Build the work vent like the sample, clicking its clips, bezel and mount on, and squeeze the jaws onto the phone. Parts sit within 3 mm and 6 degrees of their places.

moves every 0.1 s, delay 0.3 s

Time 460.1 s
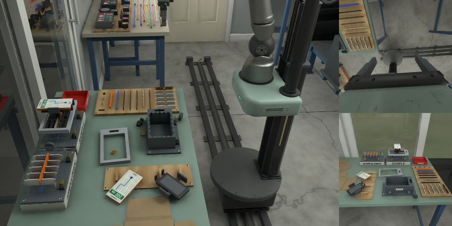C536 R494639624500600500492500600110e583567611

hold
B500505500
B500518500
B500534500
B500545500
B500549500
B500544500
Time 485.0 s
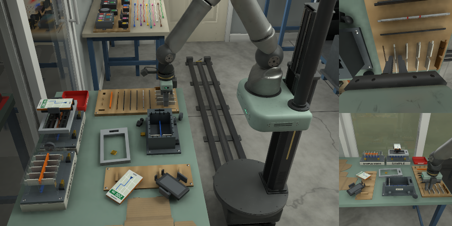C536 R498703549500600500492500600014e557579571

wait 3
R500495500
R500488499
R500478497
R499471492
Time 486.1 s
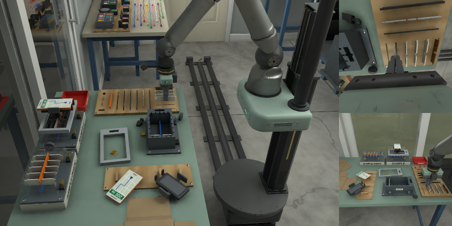C536 R498692547500600500492500600002e563576571

R497487454
R497491454
R497495454
R497499453
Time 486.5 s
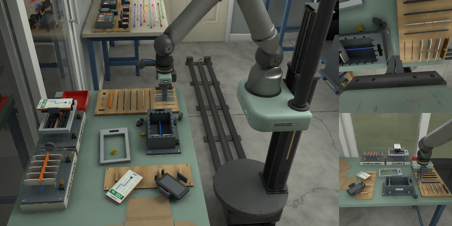C536 R497684527500600501492499600002e562577564

R497502452
R497505454
R498508464
R498510476
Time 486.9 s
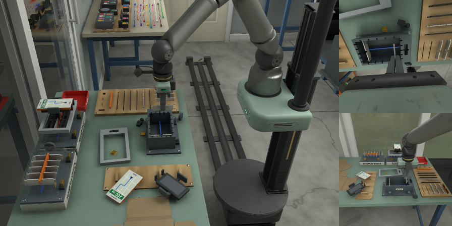C536 R495682507500600501492499600002e558583554

R499510488
R499508497
R500504500
hold
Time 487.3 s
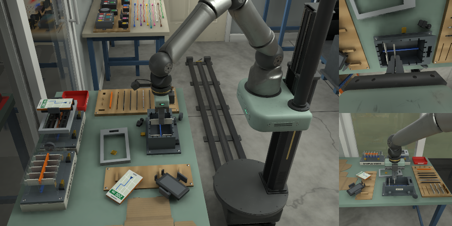C536 R494686493500600501492499600002e554588547

hold
hold
hold
R500504501499500500500
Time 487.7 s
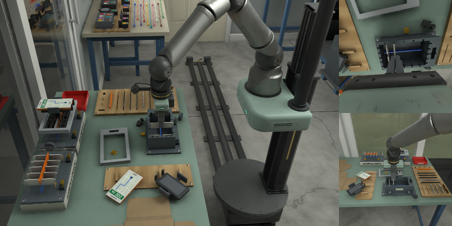C536 R494687492500600500492500600002e554588547

R500509501
R500510500500501497500
R501509500500501494500
R500507500500500495500
R500504500
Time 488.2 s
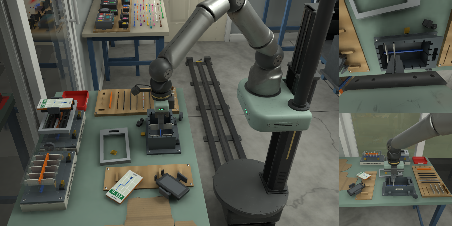C536 R495690493502600500493500600002e552589547

hold
R500501501
R499501501
R498502500500500501500
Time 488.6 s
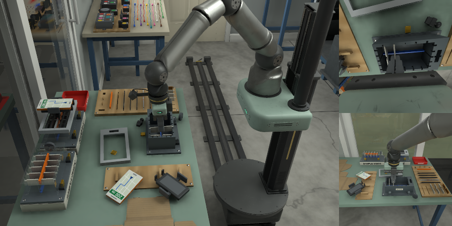C536 R495692493506600500493501600002e550591547

R498503500500500503500
R499503500500500504500
R500502500500500504500
R500503500
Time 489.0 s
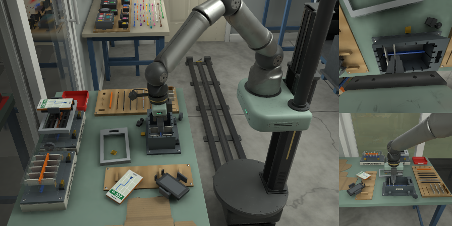C536 R494693493504600500492501600002e550591546

R501502500500500501500
hold
hold
hold
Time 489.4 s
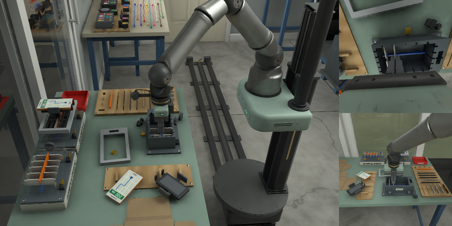C536 R494694493500600500492500600002e552590546

R500502500
R500504500
R500506500
R500506500500500500510
R500503500500500500508
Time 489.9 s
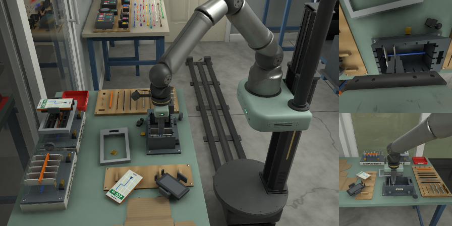C536 R494695493500600500492500600002e551591546

R500501500
hold
hold
hold
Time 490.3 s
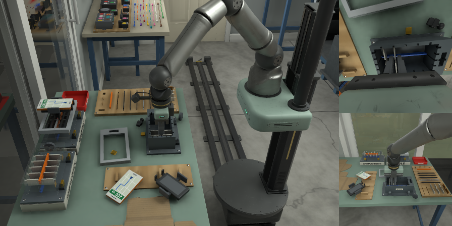C536 R494697493500600500492500600010e551591546

hold
R500497500
R500494500
R500488500
R500483500
R500478504
R500476510500500500503
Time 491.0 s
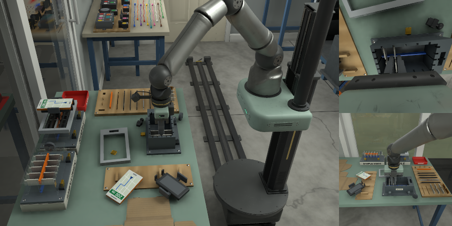C536 R494695493500600500492500600010e552590546

R501481526500500500503
R502489542
R503494550
R503496550500500500504
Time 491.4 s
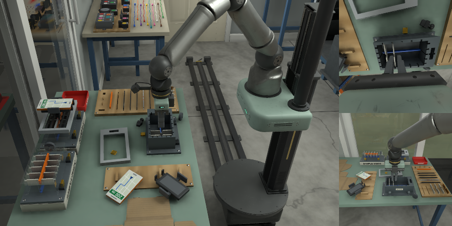C536 R495685496500600499492501600010e556585551

R503498549
R502501549
R502506549
R502509548
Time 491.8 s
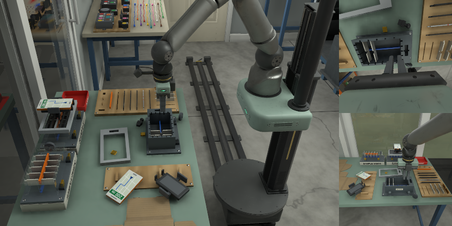C536 R496683517500600499492501600014e562578562

R502512548
R503514547501500500500
R503516543
R502516536
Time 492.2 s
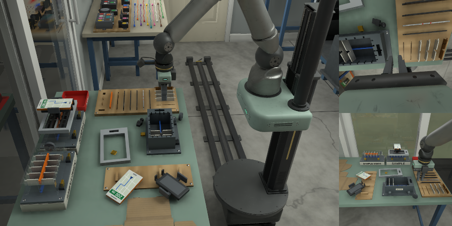C536 R497686539500600499492501600014e565575570

R500515521
R500512507
R500507501
hold
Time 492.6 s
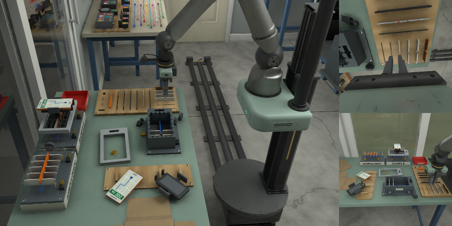C536 R498693556500600500492500600014e563575575

hold
hold
hold
R500506500
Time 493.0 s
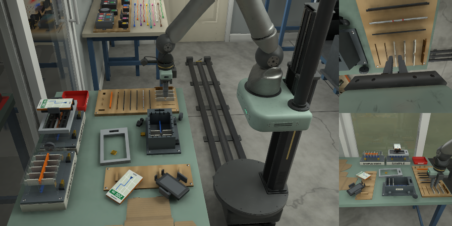C536 R498695557500600500492500600014e562576575

R500512500
R500514500
R500514500
R500511500
R500507500
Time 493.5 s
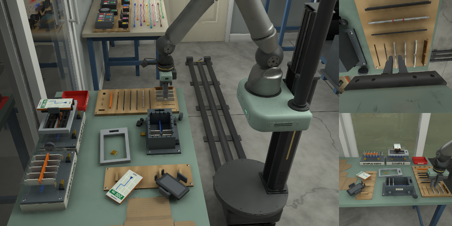C536 R497698557500600500492500600014e560577574

R500503500
hold
hold
R500500500500500500486
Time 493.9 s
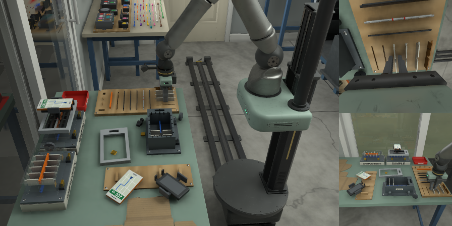C536 R497703557500600500492500600014e558579574

hold
hold
hold
hold
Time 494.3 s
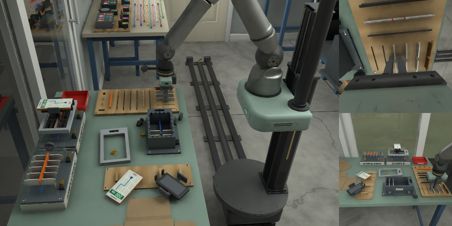C536 R497703557500600500492500600002e558579574

hold
R500494500
R500487498
R499479486
R498474473
R498474462
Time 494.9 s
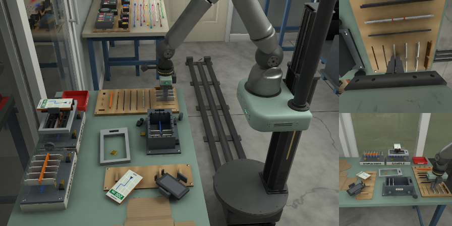C536 R497700557500600500492500600002e559578574

R497477455
R497480452
R497483451
R497488450
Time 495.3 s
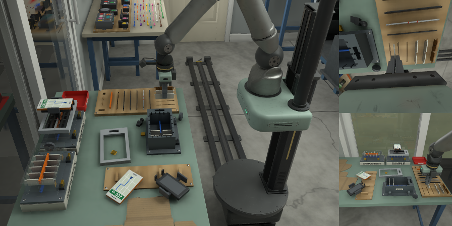C536 R496689541500600500492500600002e563576569

R497493448
R497498448e487512480
R497502450
R496505458
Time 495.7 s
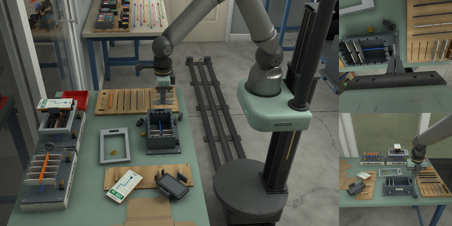C536 R495683519500600500492500600002e561579561

R498508468
R499509483
R499508495
R499505500
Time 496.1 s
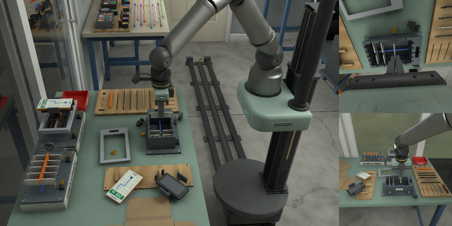C536 R494685500500600500492500600002e555585552

hold
hold
hold
hold
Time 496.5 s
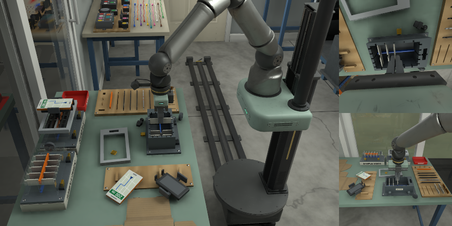C536 R494687499500600500492500600002e554586551

R500504501
R500508501
R501510501500500497500
R502509500500500494500
R501507499
R500504499500500498500
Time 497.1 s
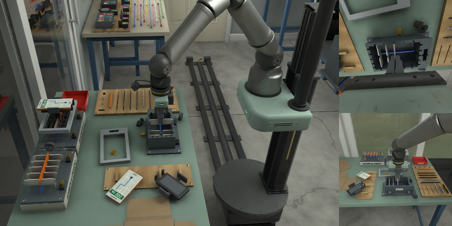C536 R494690499501600500492500600002e553587550

R500502500
R499502501
hold
R499501500500500501500
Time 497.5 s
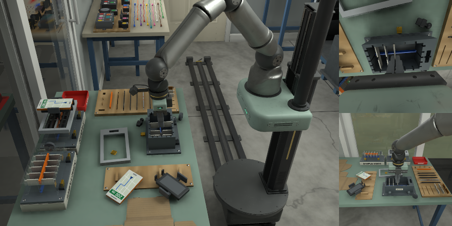C536 R494692499506600500492500600002e551589550

R498502500500501503500
R499503500500501504500
R500503500500500504500
R500503500
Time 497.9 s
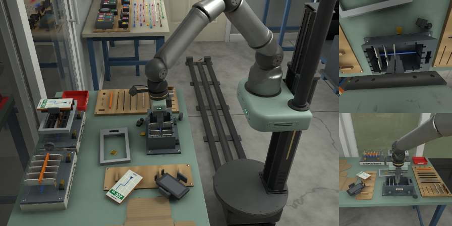C536 R494693499505600500492500600002e551589550

R501501500500500501500
hold
hold
hold
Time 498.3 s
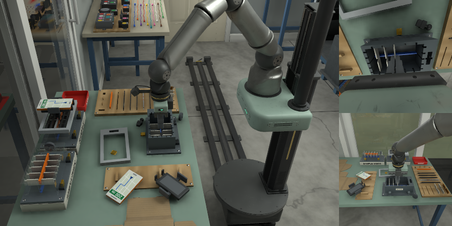C536 R494694499501600500493500600002e552588549

R500503500
R500505500
R500506500
R500505500500500500510
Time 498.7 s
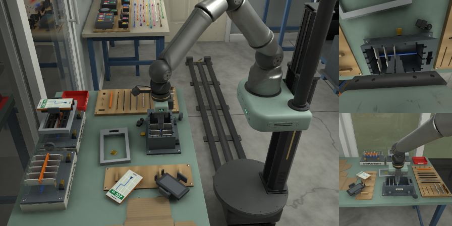C536 R494695499500600500493500600002e552588549

R500503500500500500508
hold
hold
hold
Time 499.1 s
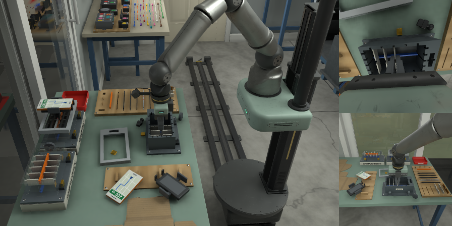C536 R494697499500600500493500600010e551589549

hold
R500498500
R500494500
R500488500
R500483501
R500478504
R500476511500500500503
